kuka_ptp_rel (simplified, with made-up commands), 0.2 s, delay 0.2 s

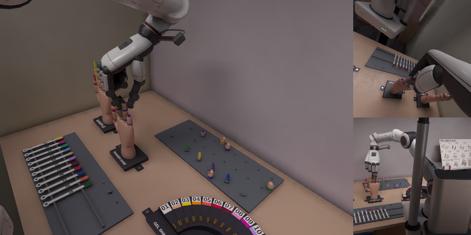R joints -36 47 61 -24 132 167, 473 387 218, -6 1 -100, -100 2 6, 2, tips 22 50 176, 22 82 178, 9 64 89, -15 61 80, -31 59 72. Torso joints 519. Base. Camera 372 -213 548, 34 77 -54, 92 -40 2

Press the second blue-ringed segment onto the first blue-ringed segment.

PTP_REL {A1 -0.02, A2 0.37, A3 0.20, A4 0.52, A5 -0.88, A6 0.36}
GRIP(0.2)
SET_thumb({thumb_x 0.5, thumb_y 2.3, thumb_z -2.0})
SET_index({index_x 0.5, index_y -2.3, index_z -2.1})
SET_middle({middle_x 0.0, middle_y -0.1, middle_z -1.2})
SET_ring({ring_x 0.1, ring_y -0.2, ring_z -1.1})
